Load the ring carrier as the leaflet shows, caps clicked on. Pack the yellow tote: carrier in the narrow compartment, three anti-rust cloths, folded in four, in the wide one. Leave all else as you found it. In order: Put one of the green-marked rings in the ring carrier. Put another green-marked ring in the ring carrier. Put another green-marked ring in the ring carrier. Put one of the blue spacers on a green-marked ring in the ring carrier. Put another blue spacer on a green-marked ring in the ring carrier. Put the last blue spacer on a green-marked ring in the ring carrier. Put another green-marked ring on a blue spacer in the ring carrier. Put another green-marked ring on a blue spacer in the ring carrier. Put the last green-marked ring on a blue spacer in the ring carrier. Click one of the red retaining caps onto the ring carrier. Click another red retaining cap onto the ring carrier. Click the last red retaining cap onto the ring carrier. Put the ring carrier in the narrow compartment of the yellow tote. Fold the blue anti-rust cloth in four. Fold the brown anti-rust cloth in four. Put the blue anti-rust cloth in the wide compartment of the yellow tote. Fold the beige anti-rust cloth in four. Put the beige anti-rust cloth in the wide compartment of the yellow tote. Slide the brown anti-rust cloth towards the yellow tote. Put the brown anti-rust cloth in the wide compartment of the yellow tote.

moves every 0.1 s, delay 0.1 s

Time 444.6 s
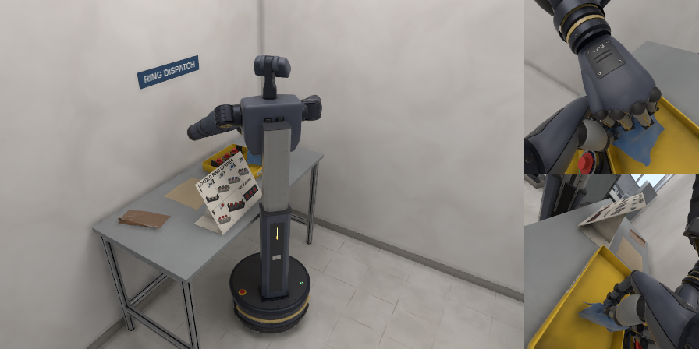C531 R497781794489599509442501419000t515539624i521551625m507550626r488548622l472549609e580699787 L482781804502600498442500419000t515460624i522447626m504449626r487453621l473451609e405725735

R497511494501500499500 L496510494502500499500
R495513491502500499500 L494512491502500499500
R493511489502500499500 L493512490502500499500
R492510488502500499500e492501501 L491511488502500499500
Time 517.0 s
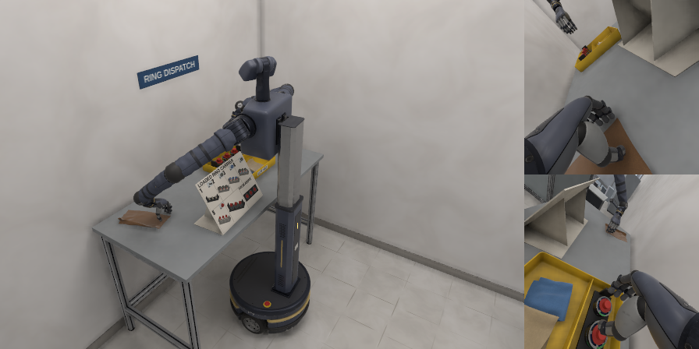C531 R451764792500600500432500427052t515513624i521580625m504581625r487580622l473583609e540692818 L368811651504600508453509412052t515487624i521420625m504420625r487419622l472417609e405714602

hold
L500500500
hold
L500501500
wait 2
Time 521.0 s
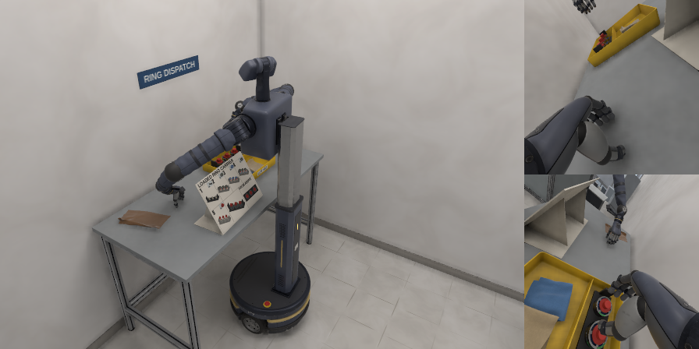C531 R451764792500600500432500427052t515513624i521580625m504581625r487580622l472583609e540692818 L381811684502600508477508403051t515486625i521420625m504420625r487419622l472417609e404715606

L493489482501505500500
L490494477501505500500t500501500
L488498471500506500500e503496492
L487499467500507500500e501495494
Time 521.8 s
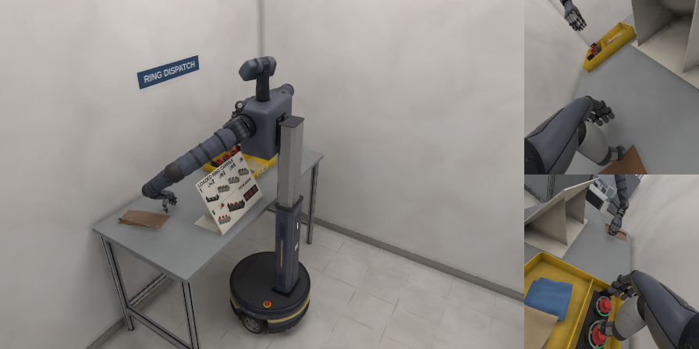C531 R451764792500600500432500427052t515513624i521580625m504581625r487580622l473583609e540692818 L373806663503600509460510409052t515487625i521420625m504420625r487419622l472417609e406712599

L491502479499504500500
L493504484499504500500
L496508490
L498511494
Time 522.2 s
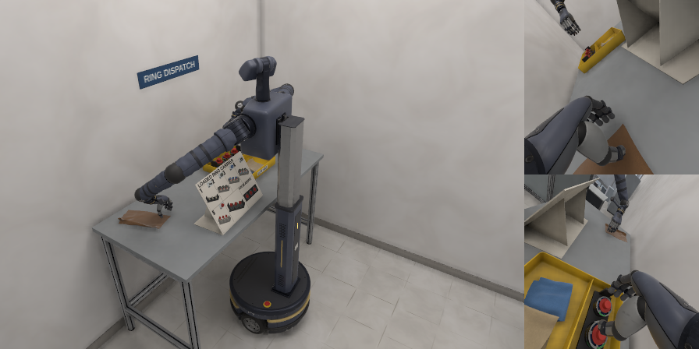C531 R451764792500600500432500427052t515513624i521580625m504581625r487580622l473583609e540692818 L369807653504600509454509412052t515487625i521420625m504420625r487419622l472417609e406713599

L499511496
L499508498500500500500
L500505499
hold
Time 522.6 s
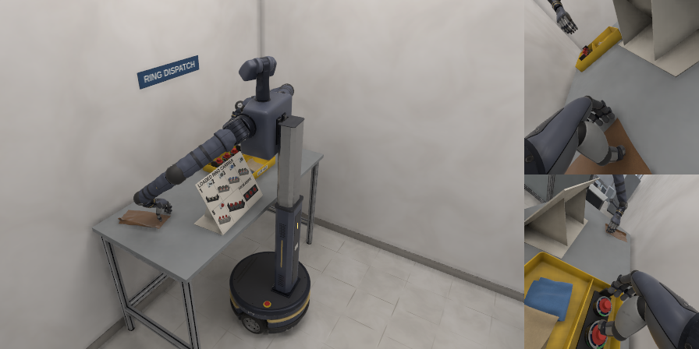C531 R451764792500600500432500427052t515513624i521580625m504581625r487580622l473583609e540692818 L368811651504600508453509412052t515487625i521420625m504420625r487419622l472417609e406716602

hold
hold
L500500500
L500501500
hold
L500501500
L500502500
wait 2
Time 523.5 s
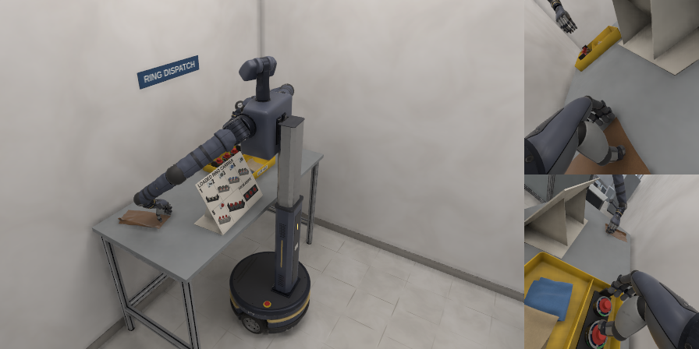C531 R451764792500600500432500427052t515513624i521580625m504581625r487580622l473583609e540692818 L368812651504600508453509412052t515487625i521420625m504420625r487419622l472417609e406717603

hold
hold
hold
L500502500
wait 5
L501502501
L501503503500499499500
L502503505
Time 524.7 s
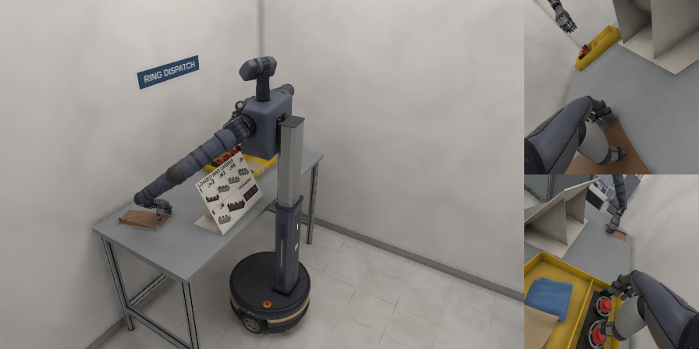C531 R451764792500600500432500427052t515513624i521580625m504581625r487580622l473583609e540692818 L368812651504600508453509412053t515487624i521420625m504420625r487419622l472417609e406717602

L503502507501498499500
L503502507501498500500
L503502507500498500500t500498499
L504502508500498499500
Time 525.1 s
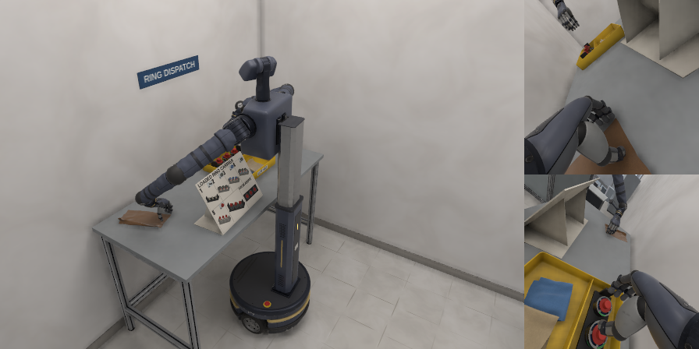C531 R451764792500600500432500427052t515513624i521580625m504581625r487580622l473583609e540692818 L369812654504600508456509411053t515488624i521420625m504420625r487419622l472417609e406717602

L504501508501498499500
L504501509501498500500t500498500
L503502509500497500500
L503502508500497500500
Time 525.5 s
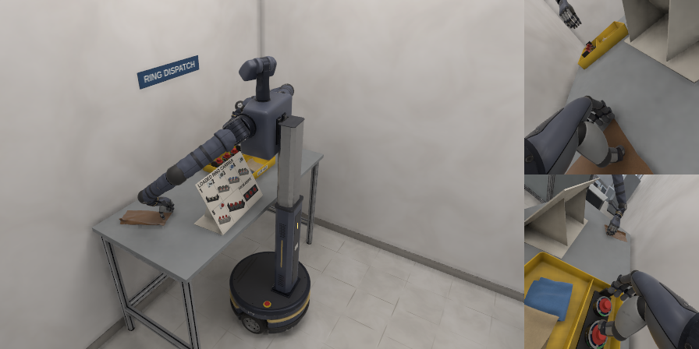C531 R451764792500600500432500427052t515513624i521580625m504581625r487580622l473583609e540692818 L371812657504600508459509409052t514486624i521420625m504420625r487419622l472417609e406717602

L504501508501498500500t501499501
L503501507501498500500
L503502507500498499500
L502502506500498499500
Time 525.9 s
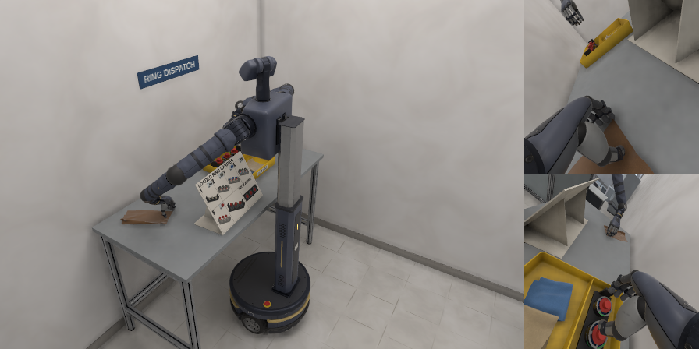C531 R451764792500600500432500427052t515513624i521580625m504581625r487580622l473583609e540692818 L372812661503600508462509408052t514487624i521420625m504420625r487419622l472417609e407717601

L503502506501498500500
L502502504
Lt502498500
hold
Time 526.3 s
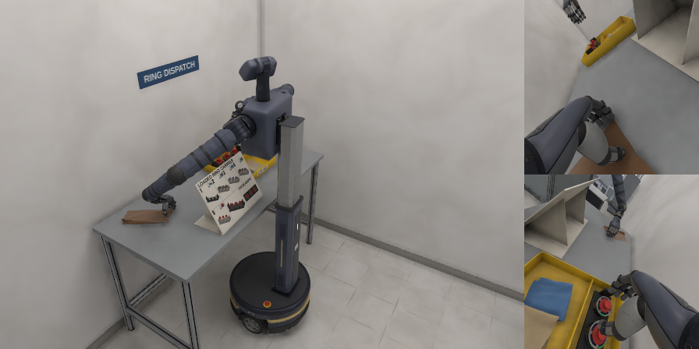C531 R451764792500600500432500427052t515513624i521580625m504581625r487580622l473583609e540692818 L373812663503600508464509407052t515487624i521420625m504420625r487419622l472417609e407717601

hold
L501502502
L503503506
L504503509500499499500
L505503510
L505502511501499500500t501499501
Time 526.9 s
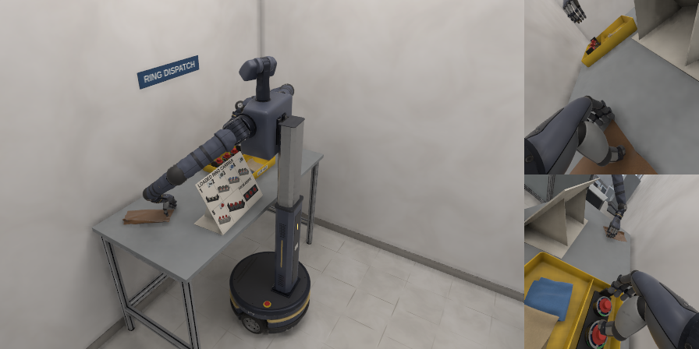C531 R451764792500600500432500427052t515513624i521580625m504581625r487580622l473583609e540692818 L373812665503600508465509407052t515487624i521420625m504420625r487419622l472417609e407717602

L506502512501498500500
L506502513
L506502514500499499500
L507502515501498499500t501497500
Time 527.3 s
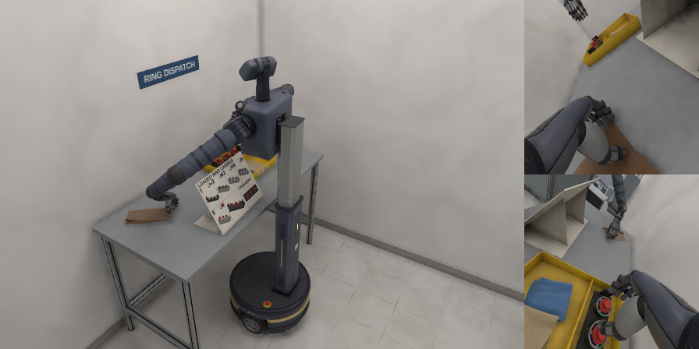C531 R451764792500600500432500427052t515513624i521580625m504581625r487580622l473583609e540692818 L375812670503600508467508406053t515488625i521420625m504420625r487419622l472417609e406717602

L507502516
L507502515501498500500t501497499
L507501516500498500500
L507501516500498500500
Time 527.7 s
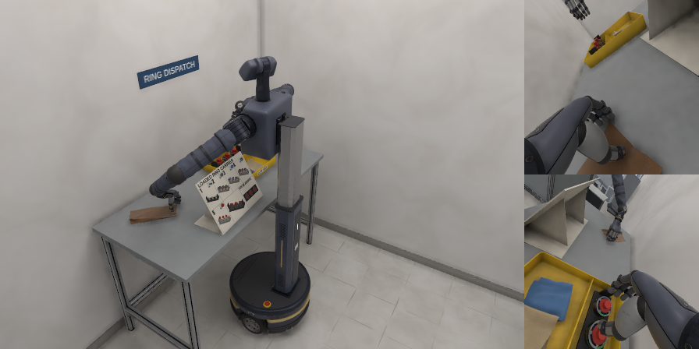C531 R451764792500600500432500427052t515513624i521580625m504581625r487580622l473583609e540692818 L378812676503600508470509405052t515486625i521420625m504420625r487419622l472417609e406718604

L507501517501498500500
L507501517501498500500t500501500
L508501517500498500500
L508501517500498500500
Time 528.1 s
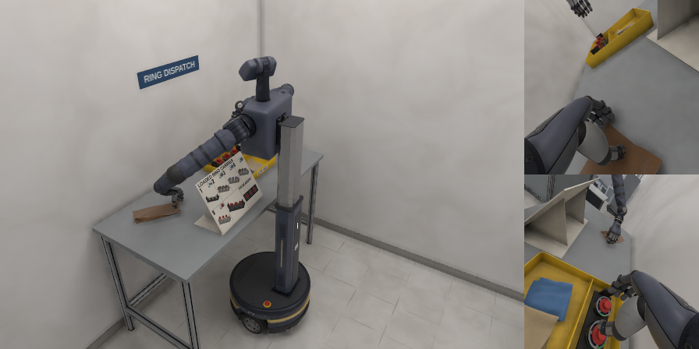C531 R451764792500600500432500427052t515513624i521580625m504581625r487580622l473583609e540692818 L381812683502600509473509404051t516485624i521420625m504420625r487419622l472417609e405718606

L507501517501498500500
L507501517501498499500t499500500
L507501517500498499500
L506501517500498500500
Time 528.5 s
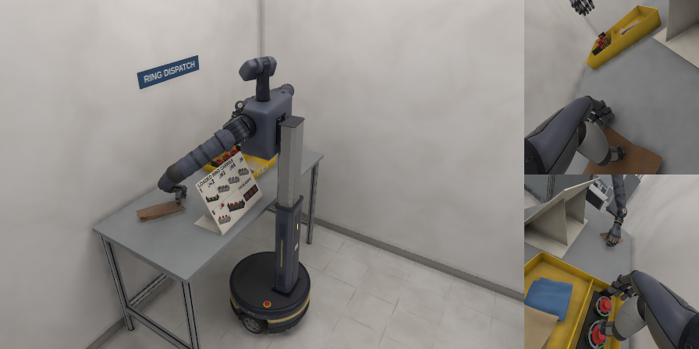C531 R451764792500600500432500427052t515513624i521580625m504581625r487580622l472583609e540692818 L384812690503600509476509403052t515486624i521420625m504420625r487419622l472417609e404719609

L507501517500498500500
L507501516500498500500
L506501515501498500500t501500501
L506501515501498500500
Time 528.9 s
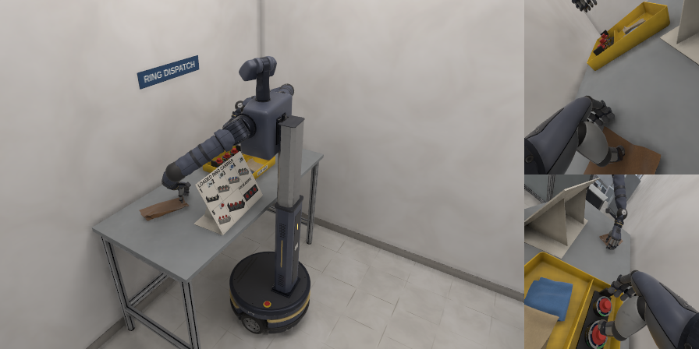C531 R451764792500600500432500427052t515513624i521580625m504581625r487580622l473583609e540692818 L387812698502600508479508403052t514487624i521420625m504420625r487419622l472417609e403719613

L506501514500498500500
L506502514500498500500t502498500
L506502513t502497500
L506501512501499500500
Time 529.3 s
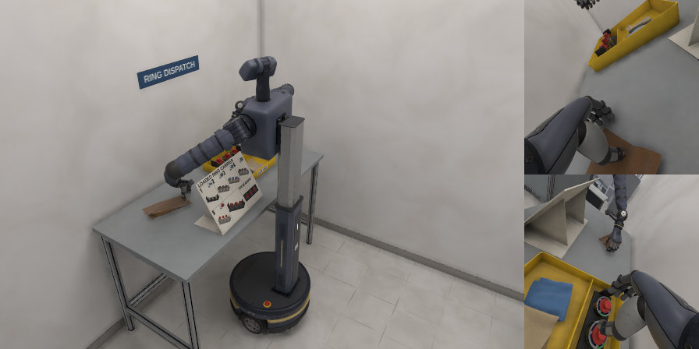C531 R451764792500600500432500427052t515513624i521580625m504581625r487580622l473583609e540692818 L389812704502600508482508402054t514488625i521420625m504420625r487419622l472417609e401719617

L505501511501498500500
L505502510
L504502510t502498500
L503501507500499499500
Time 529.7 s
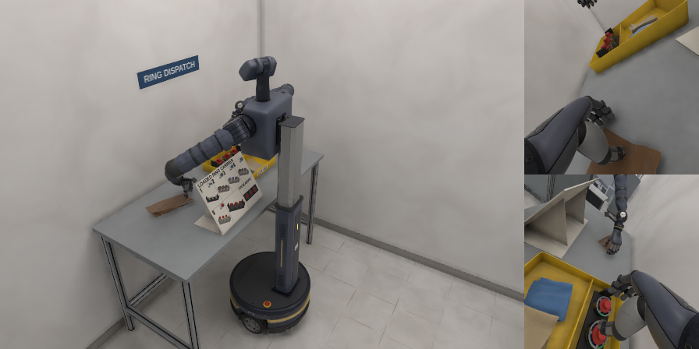C531 R451764792500600500432500427052t515513624i521580625m504581625r487580622l473583609e540692818 L391812709501600509484509402052t515487625i521420625m504420625r487419622l472417609e400719620

hold
hold
hold
Lt500499499
L500502500
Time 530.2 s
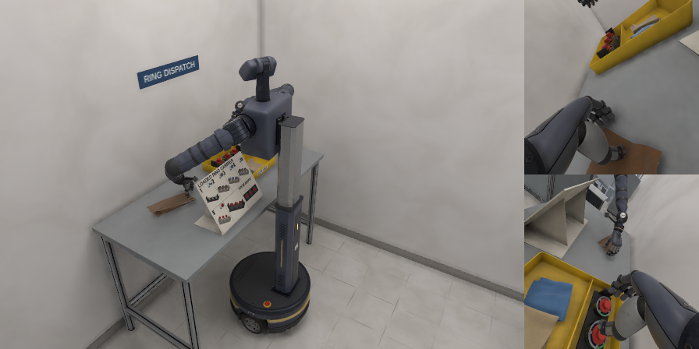C531 R451764792500600500432500427052t515513624i521580625m504581625r487580622l473583609e540692818 L392812711502600509484509402051t516486625i521420625m504420625r487419622l472417609e400719622

L501502503501500501500
L503503507
L504502509
L505502510t500499501
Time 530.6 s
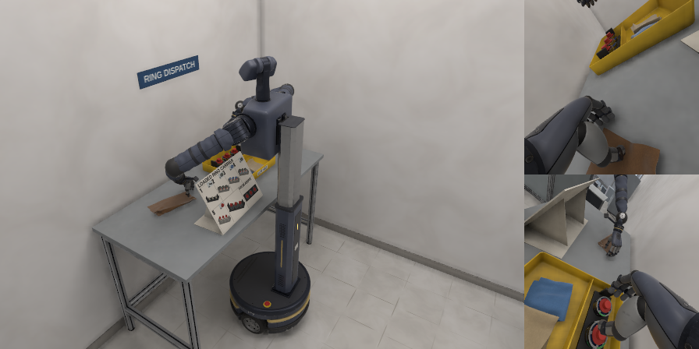C531 R451763792500600500432500427052t515513624i521580625m504581625r487580622l473583609e540691818 L392812713501600509484509402052t515487624i521420625m504420625r487419622l472417609e400719623

L505502511
L505502512
L507502512
L507502513
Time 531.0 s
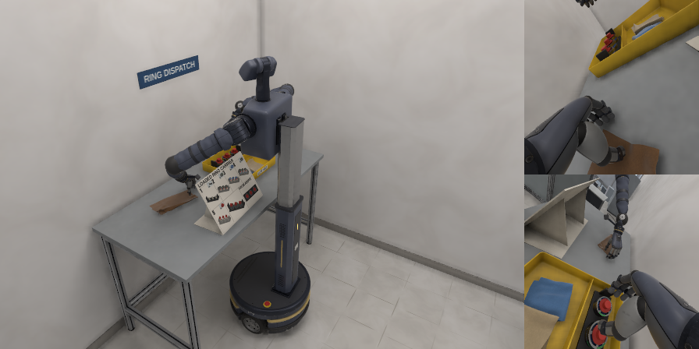C531 R451764792500600500432500427052t515513624i521580625m504581625r487580622l473583609e540692818 L394812717501600509484509402053t514488624i521420625m504420625r487419622l472417609e399719627

L507501514
L507501515
L507501515
L507501515
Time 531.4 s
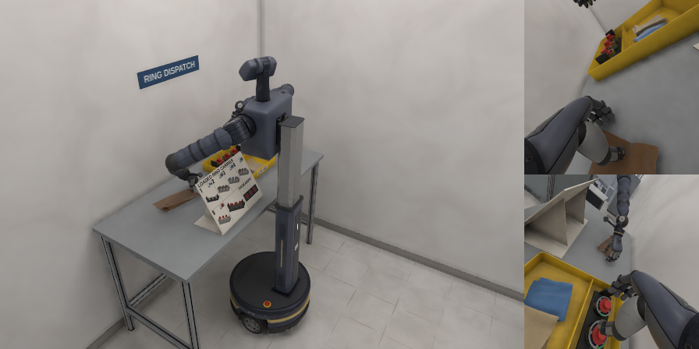C531 R451764792500600500432500427052t515513624i521580625m504581625r487580622l473583609e540692818 L397812723501600509484509402052t514487624i521420625m504420625r487419622l472417609e398718633

L507501516t502498500
L507501516
L507501515
L507501515t501499500
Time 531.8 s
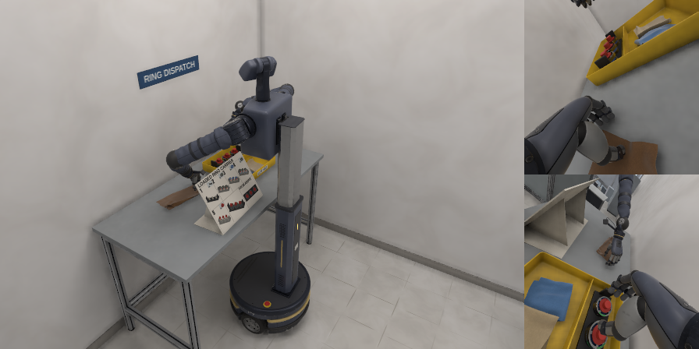C531 R451764792500600500432500427052t515513624i521580625m504581625r487580622l473583609e540692818 L400812730501600509484509402051t515486624i521420625m504420625r487419622l472417609e397718639

L507501515
L507501515
L507501514t501500500
L507501514
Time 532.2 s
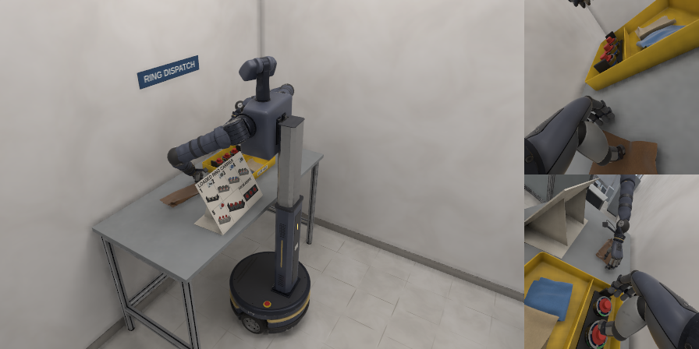C531 R451764792500600500432500427052t515513624i521580625m504581625r487580622l473583609e540692818 L403812736501600509484509402051t515486624i521420625m504420625r487419622l472417609e398717646

L505501513
L505501512
L505501511t500499500
L505501510
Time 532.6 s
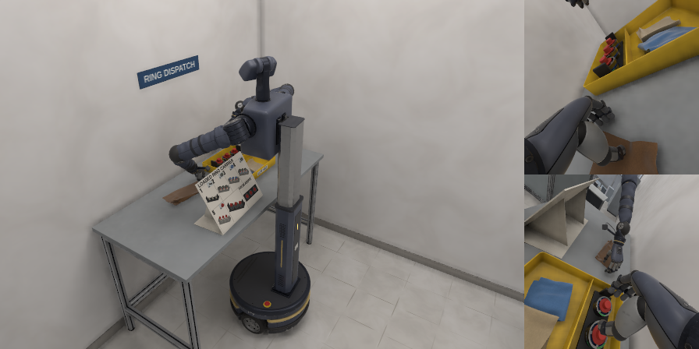C531 R451764792500600500432500427052t515513624i521580625m504581625r487580622l473583609e540692818 L405812742501600509484509402052t516487624i521420625m504420625r487419622l472417609e398717652

L505501509
L504501508
L502501505
hold
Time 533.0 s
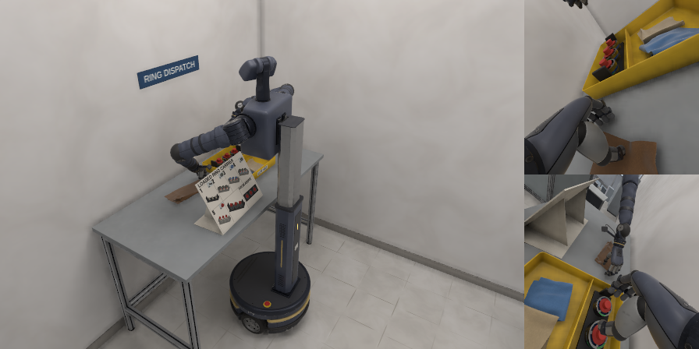C531 R451764792500600500432500427052t515513624i521580625m504581625r487580622l473583609e540692818 L407812746501600509484509402052t515487624i521420625m504420625r487419622l472417609e399717656

hold
hold
R499500499 L500500499
R498501497 L500498499
R497502495500501500500 L500495500
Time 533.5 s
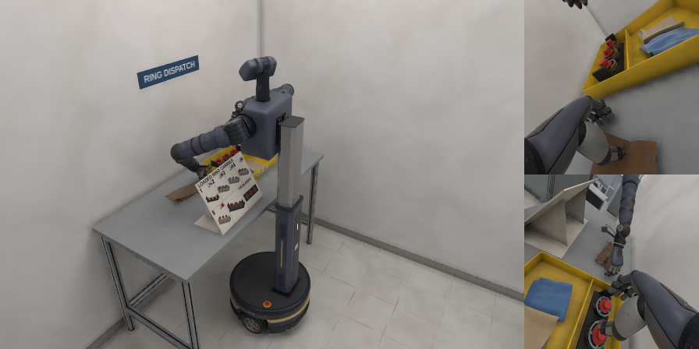C531 R451764792500600500432500427052t515513624i521580625m504581625r487580622l473583609e540692818 L407812746501600509484509402052t515486624i521420625m504420625r487419622l472417609e399717656

R496503492 L500491500e496493499
R494504488500502500500 L498488499500501500500t500501500e496495494
R491505484 L496487497499502500500e497497490
R488508479 L492486494499505501500e497499487
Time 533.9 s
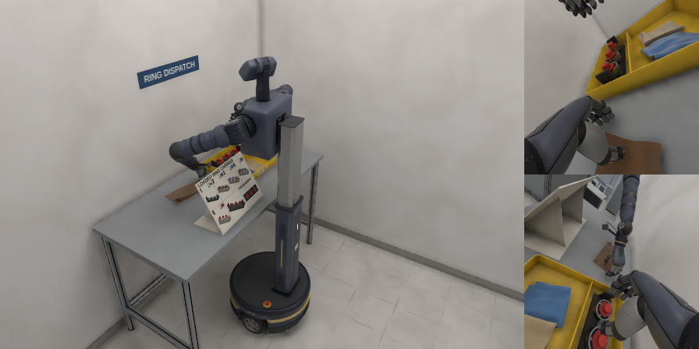C531 R449765788500600500430500428052t515513624i521580625m504581625r487580622l473583609e538693818 L406808746501600509483509402052t515486624i521420625m504420625r487419622l472417609e398715655

R485511474501501501500 L487488491499507501500e498503484
R481515469 L483489488499510500500e500507483
R479517465501500501500 L479489485499513500500
R478518462501499502500 L476490483498515501500
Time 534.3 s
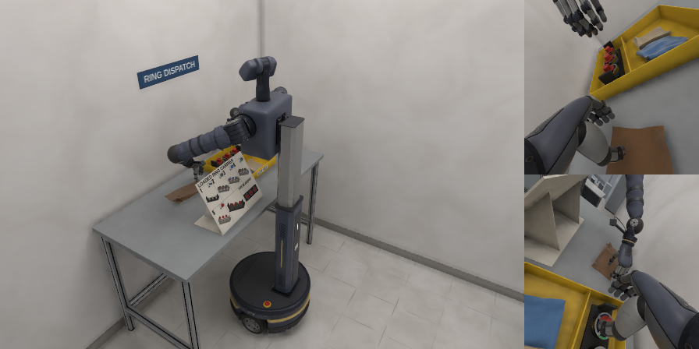C531 R442771776499600501430500429052t515513624i521580625m504581625r487580622l472583609e530697819 L400803741501600507472507404052t515487624i521420625m504420625r487419622l472417609e397715649

R477519460501499502500 L475491483498515501500
R477519461502499502500 L474491483498515501500
R477519461502499502500 L475491483498515500500
R477518462501499502500 L478492485498514500500
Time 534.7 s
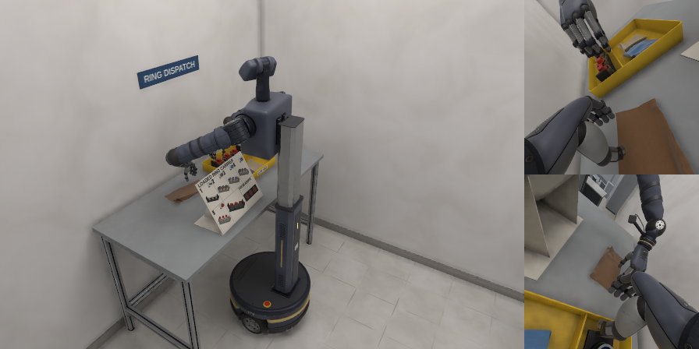C531 R432779759497600503431500428052t515513624i521580625m504581625r487580622l472583609e515705816 L390799733501600504451504413052t515487624i521420625m504420625r487419622l472417609e398717645

R477517464501499502500e465519485 L481494487498512501500
R477515466502499502500 L485496490498509501500
R477513468 L489498493498506500500
R477512469501500502500 L494500496498504500500
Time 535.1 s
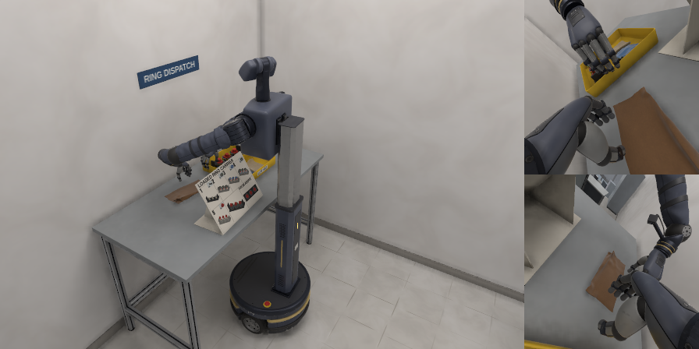C531 R422786744495600505432500427052t515513624i521580625m504581625r487580622l472583609e499713810 L382797728501600502437502422052t515487624i521420625m504420625r487419622l472417609e397716648

R477511471 L497502498499503500500
R477511471501500502500 L498502498499502500500
R477511472 L499503498
R477511471501500502500 L498502499499501500500
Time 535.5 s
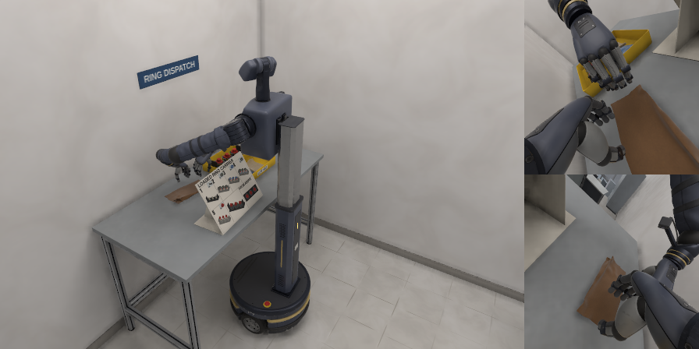C531 R412791731493600506432500427052t515513624i521580625m504581625r487580622l472583609e488721800 L381797727502600500434501424052t515487624i521420625m504420625r487419622l472417609e398717650

R476510472502500502500 L499502499499502500500
R477510472 L499502499499502500500
R479510474501500502500e478506474 L499503499
R482509477e482505477 L498502499499501499500
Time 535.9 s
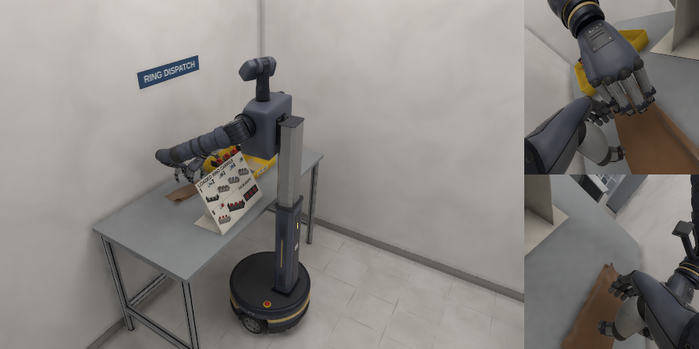C531 R401796719492599508432500427052t515513624i521581625m504581625r487580622l472583609e477726789 L380798727502600499433500426052t515487624i521420625m504420625r487419622l472417609e398717652

R485506482 L499501499
R490504487501500501500 L500501500500501500500
R494502493 L500500500
R497501496 L500500500
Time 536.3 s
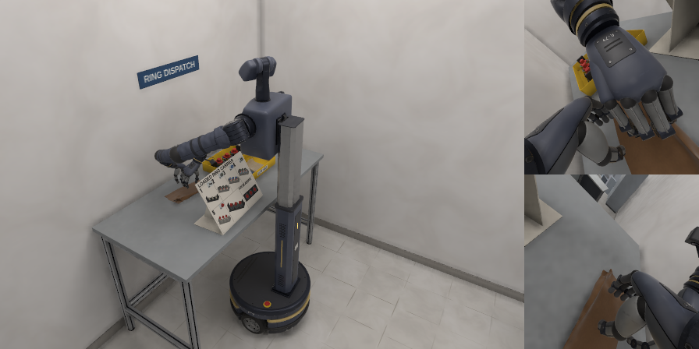C531 R396798712490599510432500427052t515513624i521581625m504581625r487580622l472583609e471728780 L379799726502600498432500427052t515487624i521420625m504420625r487419622l472417609e399717653

hold
R500500500
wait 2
R501501500 L501501499
R501503500 L501503499
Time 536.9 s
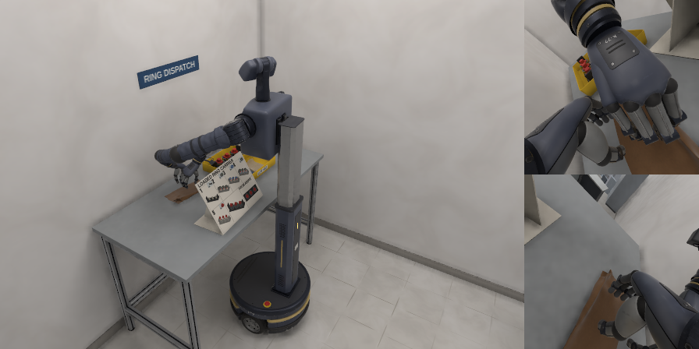C531 R395799712490599510432500427052t515513624i521581625m504581625r487580622l472583609e470728779 L379799726502600498432500427052t515487624i521420625m504420625r487419622l472417609e399717654

R500506500 L501506498
R500509500500499500500 L502509498500499500500
R500512500 L502511497
R500513499499499500500 L502513496499499500500e503503502
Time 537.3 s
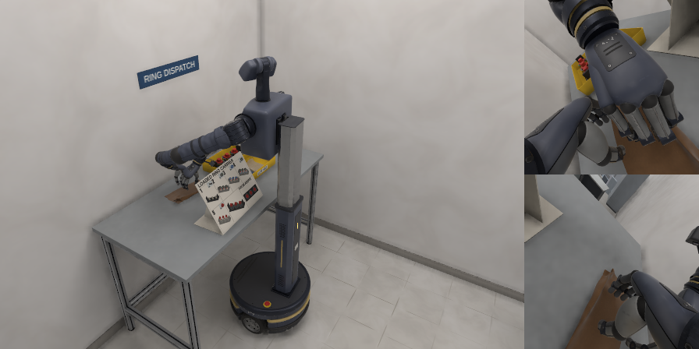C531 R395802712490599510432500426052t515513624i521581625m504581625r487580622l472583609e471729778 L380802725502600498432500426052t515487624i521420625m504420625r487419622l472417609e400719653

R500514499499499500500 L502514496499499500500
R500513500500499500500 L502513497500499500500
R500512501 L502512498
R500511500 L501510500
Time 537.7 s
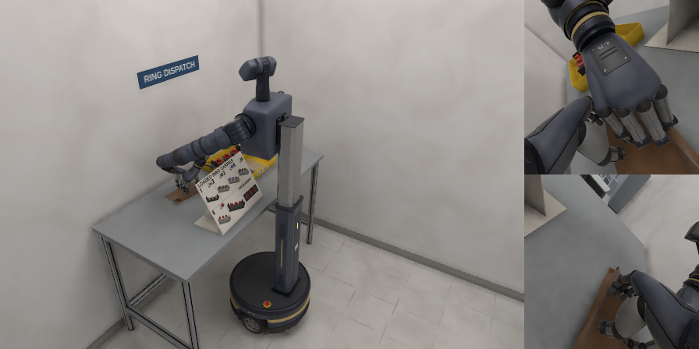C531 R395808712490599509433500425052t515513624i521581625m504581625r487580622l472583609e471731776 L381808724503600498433500426052t515487624i521420625m504420625r487419622l472417609e401721655

R500509500 L501509500
R500507500 L500507500
R500504500 L500504500
R500502500 L500502500
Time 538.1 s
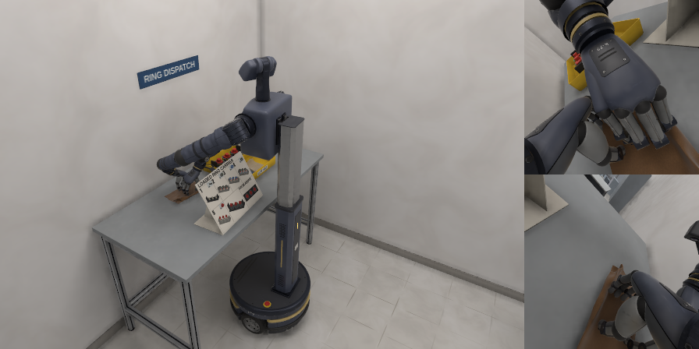C531 R395811712490599509433500425052t515513624i521581625m504581625r487580622l472583609e471732774 L381811724503600498433500425052t515487624i521420625m504420625r487419622l472417609e403724657

R500501500
hold
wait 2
R500501501 L500501500
R500502501 L500502500
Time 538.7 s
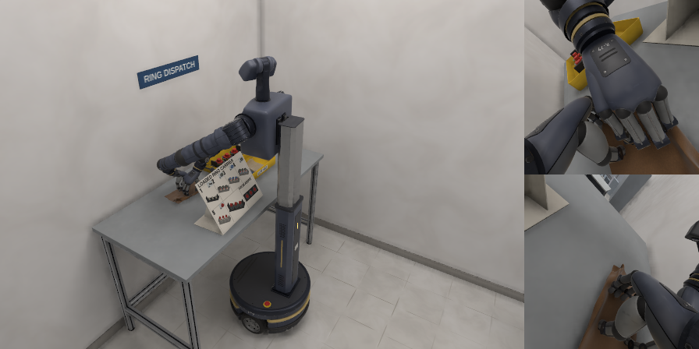C531 R395812711490599509433500425052t515513624i521581625m504581625r487580622l472583609e471733774 L381812724503600498433500426052t515487624i521420625m504420625r487419622l472417609e403724657

R500504500
R500504500 L500501500
R500504500 L500502500
R500504501
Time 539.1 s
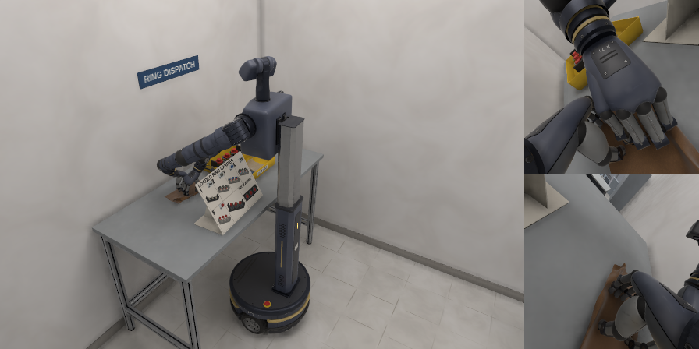C531 R395813712490599509433500425052t515513624i521580625m504581625r487580622l472583609e471733773 L381812724503600498433500425052t515487624i521420625m504420625r487419622l472417609e404724658

R500504501 L500502500
L500502500
Ri499501500 L500502500
R500505501 L500503499
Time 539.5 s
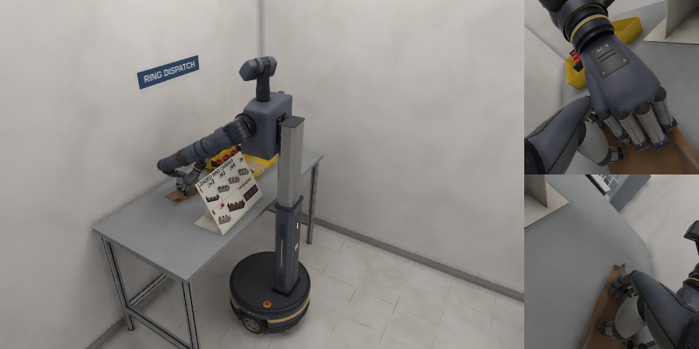C531 R395813712489599508433499425052t515513624i521579625m504581625r487580622l472583609e471733773 L381813724503600498433500425052t515487624i521420625m504420625r487419622l472417609e404725659

hold
Ri500502501 L499504500
R500504502 L499504500m501499501
hold
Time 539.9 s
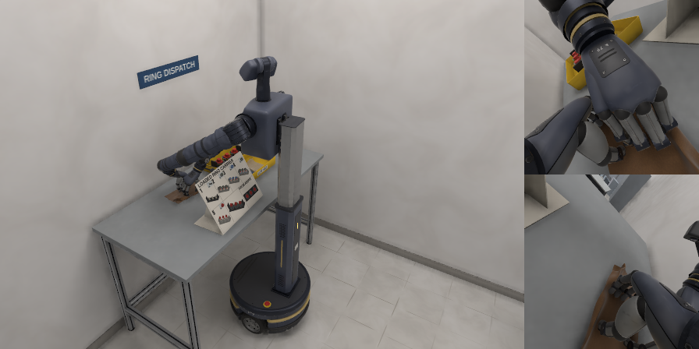C531 R395813711489599508434499425052t515513624i520579625m504581625r487580622l472583609e471733773 L381813724502600498433500425052t516487624i521420625m504420625r487419622l472417609e404725659

Lt499499500
hold
Ri500503500
Rt500505500i500495500m500495500r500495500l500495500 Lt499495500i500505500m500504501r500505500l500506500
hold
R500505501t500505500m500495500r500494500l500495500 Lt500495500i500505500m500505500r500505500l500506500
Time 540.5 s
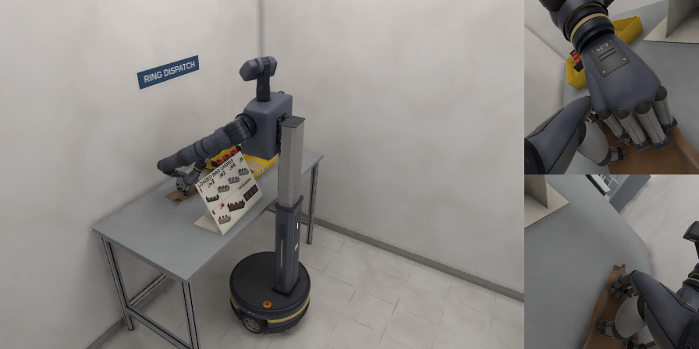C531 R395813712489599508434499425051t515514624i521579625m504580626r487579622l472581609e471733773 L381813724502600498433500425051t515487624i521421625m504421625r488420622l472419609e404725659

Rt500504500i500494500m500495500r500494500l500495500 Lt500496500i500504500m499505500r500506500l500506500
R501505502501500499500t501504500m500495500r500494500l500495500 Lt500496500i500504500m499505500r500506500l500506500
Rt501504500i500494500m500495500r500494500l500495500 L500503499t500496500i500504500m500504500r500506500l500505500
Rt500504500i500494500m500495500r500494500l500495500 Lt500495500i500504500m500504500r500506500l500505500
